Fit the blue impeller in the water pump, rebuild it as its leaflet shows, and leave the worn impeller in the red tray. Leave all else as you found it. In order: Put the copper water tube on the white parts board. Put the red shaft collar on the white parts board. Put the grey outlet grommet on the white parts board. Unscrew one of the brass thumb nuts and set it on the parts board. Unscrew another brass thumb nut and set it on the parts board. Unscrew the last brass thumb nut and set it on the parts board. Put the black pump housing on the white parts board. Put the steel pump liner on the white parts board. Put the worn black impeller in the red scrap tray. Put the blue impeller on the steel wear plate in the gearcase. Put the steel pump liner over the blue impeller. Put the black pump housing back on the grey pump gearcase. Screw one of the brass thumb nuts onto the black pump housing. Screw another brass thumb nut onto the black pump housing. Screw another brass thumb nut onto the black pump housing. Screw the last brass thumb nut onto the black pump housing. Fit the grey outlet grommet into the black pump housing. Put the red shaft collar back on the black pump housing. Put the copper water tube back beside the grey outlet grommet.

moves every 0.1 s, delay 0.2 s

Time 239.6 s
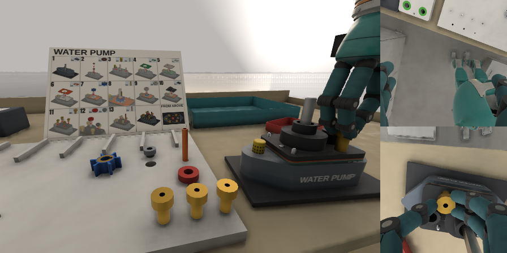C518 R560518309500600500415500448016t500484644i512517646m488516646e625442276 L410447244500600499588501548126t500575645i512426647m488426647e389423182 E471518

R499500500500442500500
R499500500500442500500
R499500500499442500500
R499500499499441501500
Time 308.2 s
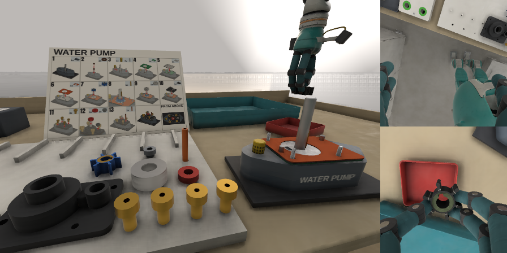C518 R581510374499600499415499447020t500478645i512520646m488511647e605460305 L410447244500600499588501548126t500575645i512426647m488426647e389423181 E471518

R501536503t500508497i500493498m500492497
R500532501t500507498i500494499m500493498
R499525500
R499516500
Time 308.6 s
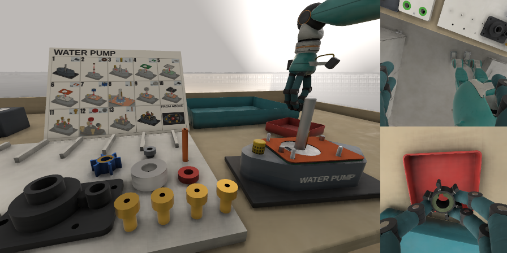C518 R584523378500600500414500449020t500478645i512520646m488511647e604465306 L410447244500600499588501548126t500575645i512426647m488426647e389423182 E471518

Rm500493497
R500501499
hold
hold
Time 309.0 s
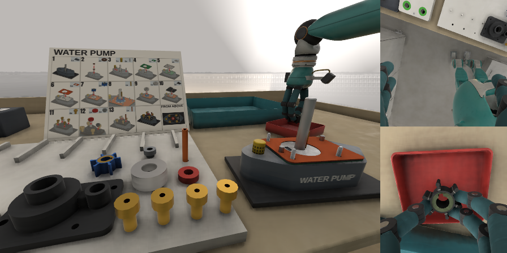C518 R584531378500600500414500449021t500478645i512520647m488511647e604468306 L410447244500600499588501548126t500575645i512426647m488426647e389423181 E471518

R500506500
R500512500
R500514500
R500513501
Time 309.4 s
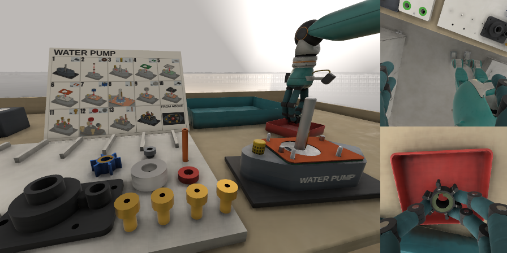C518 R584532378500600500414500449021t500478646i512520647m488511647e605468306 L410447244500600499588501548126t500575645i512426647m488426647e389423181 E471518

R500512500
R500509500500501500500
R500506500
R500504500
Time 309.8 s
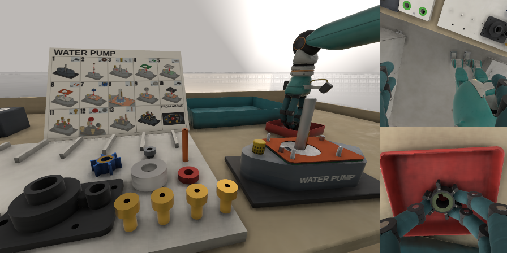C518 R584538378500600500414500449021t500478646i512520647m488511647e604471306 L410447244500600499588501548126t500575645i512426647m488426647e389423182 E471518

hold
hold
R500501500t500507498i500495498m500495498
R500500500t500502499i500498499m500498499
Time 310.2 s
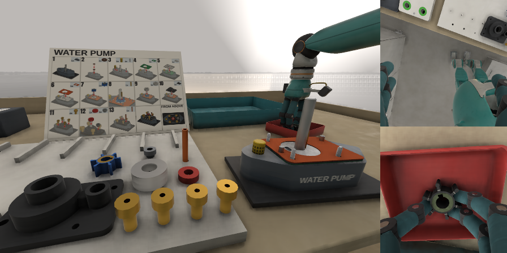C518 R584539378500600500413500450021t500478645i512520647m488511647e604472306 L410447244500600499588501548126t500575645i512426647m488426647e389423182 E471518

Rt500499500i500501500m500501500
Rt500498500i500502500m500502500
Rt500497500i500503500m500503500
Rt500496500i500504500m500504500
Rt500490500i500510500m500518500
Rt500493500i500507500
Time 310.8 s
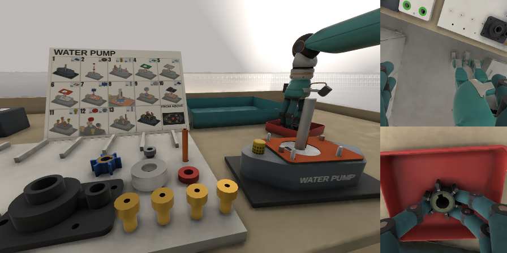C518 R584539378500600500413500450025t500475646i512522647m488513647e604472306 L410447244500600499588501548126t500575645i512426647m488426647e389423182 E471518

Rt500497500m500512499
hold
R500498500
R500488500
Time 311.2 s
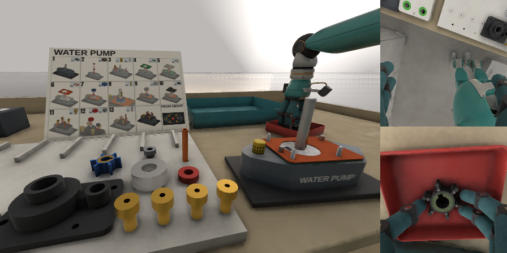C518 R584539378500600500413500450045t500468646i512530647m488530647e604472306 L410447244500600499588501548126t500575645i512426647m488426647e389423182 E471518

R500476500
R500465500
R498460499
R491461497e499482499
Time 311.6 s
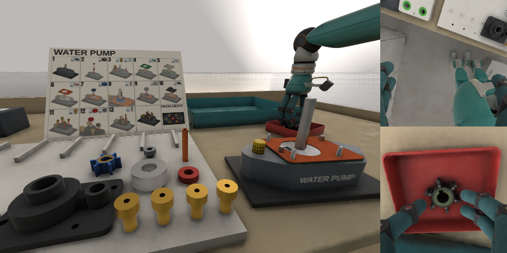C518 R584534378500600500413500450045t500468646i512530647m488530646e605470306 L410447244500600499588501548126t500575645i512426647m488426647e389423181 E471518

R482466492499499500500
R465477483499497500500
R451487476500494500500
R445493472500491500500
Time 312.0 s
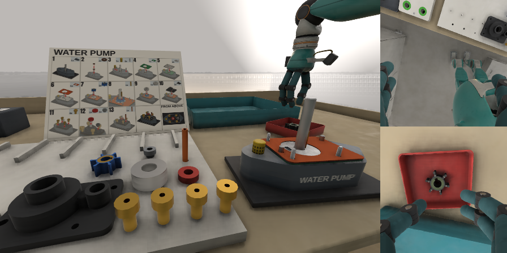C518 R578516375500600500414500449045t500468646i512530647m488530646e605462305 L410447244500600499588501548126t500575645i512426647m488426647e389423182 E471518

R444496472499488501500
R444499472499486501500e487500508
R444500472500485500500e483500510
R443500472500484500500
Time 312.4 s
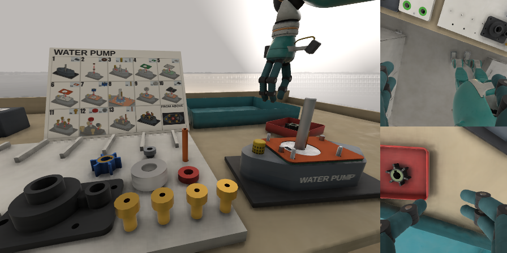C518 R556513364500600500421500438045t500468646i512530647m488530646e603461306 L410447244500600499588501548126t500575645i512426647m488426647e389423182 E471518

R444502472499484501500
R444502472499484501500
R444503472499484501500
R444504472500483500500e464505513
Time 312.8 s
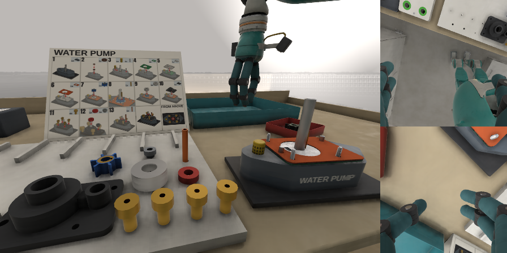C518 R531513352500600500438501421045t500468646i512530647m488530646e594463311 L410448244500600499588501548126t500575645i512426647m488426647e389423182 E471518

R445504473500483500500e460504512
R444505472499483501500e456506510
R444506472499484501500
R444508472500484500500
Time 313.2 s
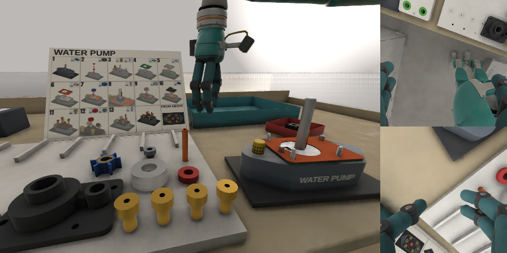C518 R507515339500600500460501408045t500468646i512530647m488530646e578466317 L410447244500600499588501548126t500575645i512426647m488426647e389423182 E471518

R445510473500484500500
R445512473500485501500
R447514474500487501500
R454516477500490501500e457506492
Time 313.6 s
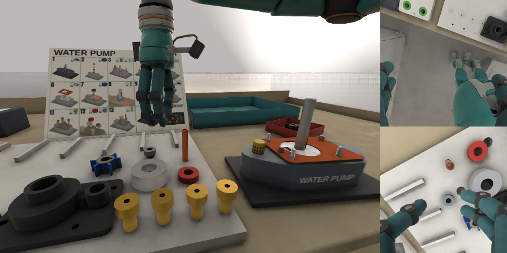C518 R479519325501600500487500401045t500468646i512530647m488530646e550470319 L410447244500600499588501548126t500575645i512426647m488426647e389423182 E471518

R463517482500494501500
R478517488
R490514494
R496508499
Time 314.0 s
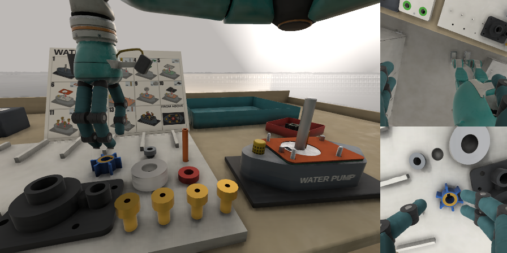C518 R461525317500600500500500400045t500468646i512530647m488530646e536473316 L410447244500600499588501548126t500575645i512426647m488426647e389423182 E471518

hold
hold
hold
R500505499
R500511499
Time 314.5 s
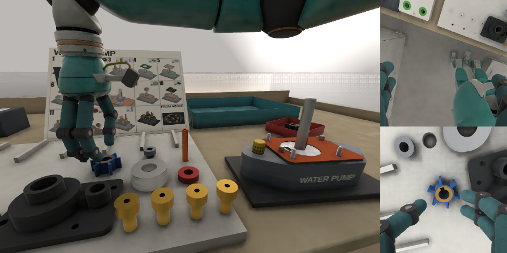C518 R458529315500600500500500400045t500468646i512530647m488530646e533475315 L410447244500600499588501548126t500575645i512426647m488426647e389423182 E471518

R500513499
R500511500501500500500
R500510500
R500509500
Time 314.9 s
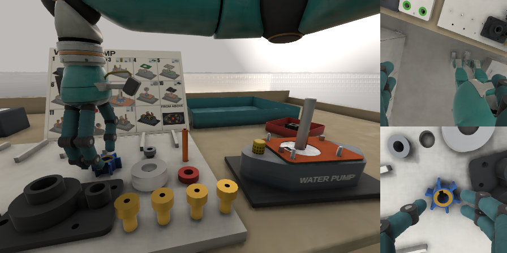C518 R458533315500600500500500400045t500468646i512530647m488530646e534477314 L410447244500600499588501548126t500575645i512426647m488426647e389423182 E471518

R500506500
hold
hold
Rt500504500i500496500m500496500
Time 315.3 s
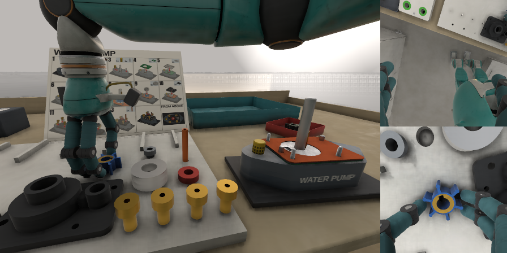C518 R458536315500600500500500400045t500468646i512530647m488530646e534479314 L410447244500600499588501548126t500575645i512426647m488426647e389423182 E471518

Rt500505500i500495500
Rt500505500i500495500m500496500
Rt500505500i500495500m500496500
Rt500505500i500495500m500496500
Rt500505500i500495500m500496500
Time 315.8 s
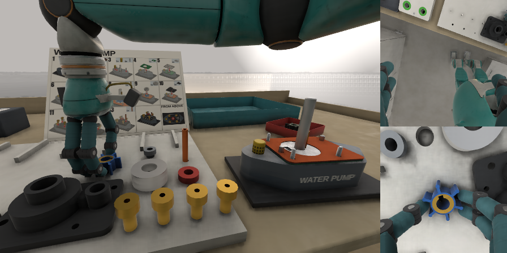C518 R458536315500600500500500400036t500473646i512525647m488527646e534479314 L410447244500600499588501548126t500575645i512426647m488426647e389423182 E471518

Rt500505500i500495500m500496500
Rt500501500i500499500m500496500
Rm500496501
Rm500496500
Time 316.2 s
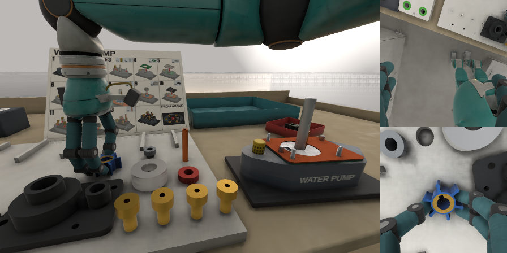C518 R458536315500600500500500400027t500478646i512522647m488522646e534479314 L410447244500600499588501548126t500575645i512426647m488426647e389423182 E471518

Rm500495500
Rm500495500
Rm500495500
Rm500495500
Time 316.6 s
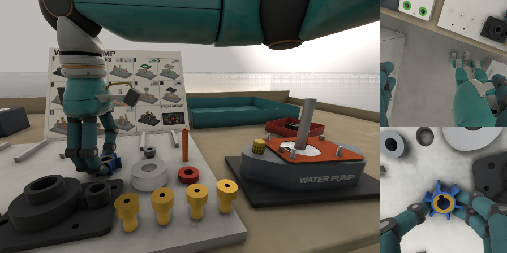C518 R458536315500600500500500400026t500477646i512522647m488518647e534479314 L410447244500600499588501548126t500575645i512426647m488426647e389423182 E471518

Rm500495500
Rt500504499i500497499m500499499
Rt500508497i500495498m500497498
Rt500511496i500492498m500495497
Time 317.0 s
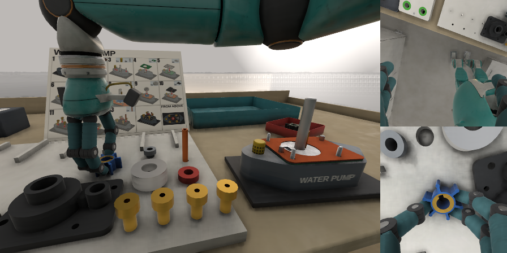C518 R458536315500600500500500400024t500477646i512522647m488513647e534479314 L410447244500600499588501548126t500575645i512426647m488426647e389423182 E471518

Rt500509497i500494498
Rt500507498
hold
hold
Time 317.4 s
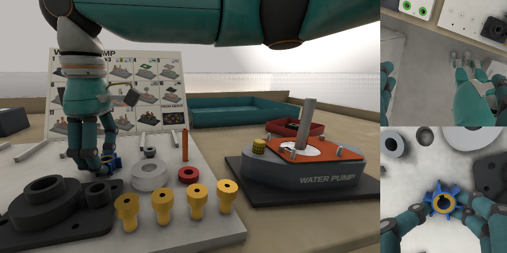C518 R458536315500600500500500400021t500479645i512521646m488513646e534479314 L410447244500600499588501548126t500575645i512426647m488426647e389423182 E471518

R504489500
R510478500
R524472501
R538471501499501500500
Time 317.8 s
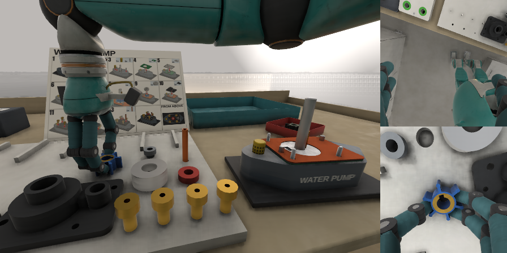C518 R460533315500600501500501400021t500479645i512521646m488513646e536476315 L410447244500600499588501548126t500575645i512426647m488426647e389423182 E471518

R548471501499502500500e546483509
R554473501500502499500t500509497i500492498m500494498e551482506
R557475501500502499500t500510497m500493498
R558477501499503499500t500511497i500491498
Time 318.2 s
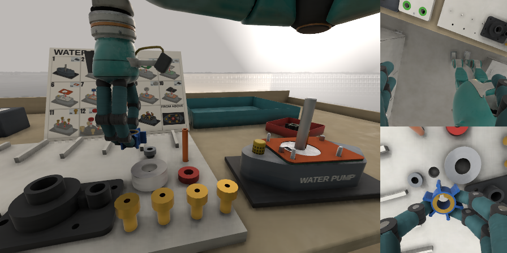C518 R477520315499600500498500400021t500479645i512521646m488513646e555469319 L410447244500600499588500548126t500575645i512426647m488426647e389423181 E471518

R558478501499503499500
R558479501499503500500
R558481501500503500500
R560482501500503499500
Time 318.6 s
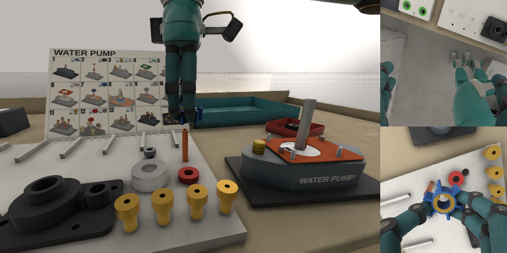C518 R499511316500600501494501400021t500479645i512521647m488513646e574465318 L410448244500600499588500548126t500575645i512426647m488426647e389423181 E471518

R560483500499502499500
R559485501499502499500e553478465
R553489501499502499500e545477463
R544494500499502499500t500508497i500492497m500494497
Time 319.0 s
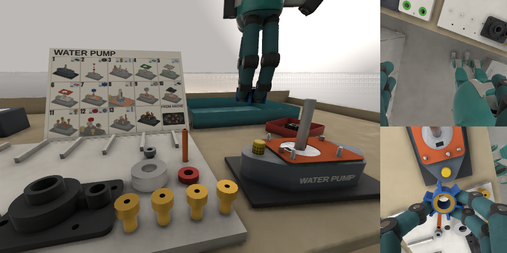C518 R529503316499600500490500401021t500479645i512521647m488513646e606455303 L410448244500600499588500548126t500575645i512426647m488426647e389423181 E471518

R530500500t500507498i500493498m500495498
R517505501
R508505501
hold
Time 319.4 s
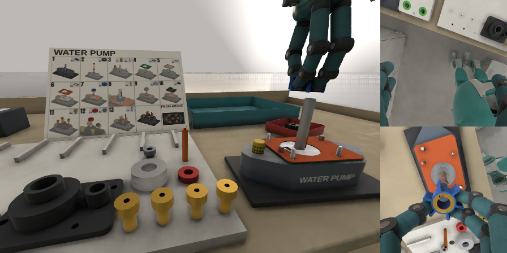C518 R545500316500600500488500401021t500479645i512521647m488513646e616450293 L410447244500600499588500548126t500575645i512426647m488426647e389423182 E471518

hold
hold
R499501500
R499503499
R499504499
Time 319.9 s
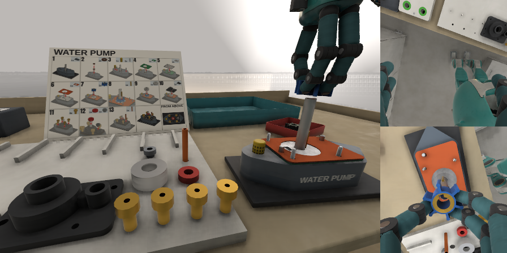C518 R547502317500600500488500401021t500479646i512521647m488513646e617449291 L410447244500600499588501548126t500575645i512426647m488426647e389423182 E471518

R499505499
R499506500
R500505500
R500505500
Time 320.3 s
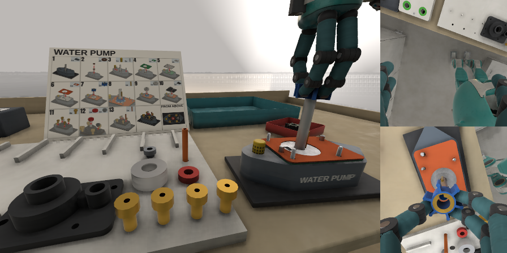C518 R547504316500600500488500401021t500479646i512521647m488513646e617450292 L410447244500600499588501548126t500575645i512426647m488426647e389423182 E471518

R500505500
R500506500
R500506500
R500505500
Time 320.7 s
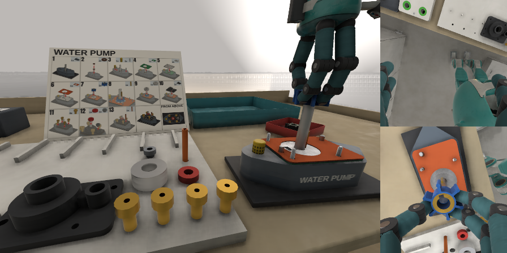C518 R547506316500600500488500401021t500479646i512521647m488513646e617450292 L410447244500600499588501548126t500575645i512426647m488426647e389423182 E471518

R500505500
R500506500
R500506500
R499505500
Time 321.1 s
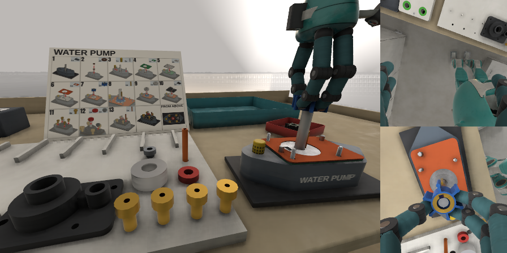C518 R547509316500600500488500401021t500479646i512521647m488513646e617451292 L410447244500600499588501548126t500575645i512426647m488426647e389423182 E471518

R499505500
R500505500
R500505500
R500505500
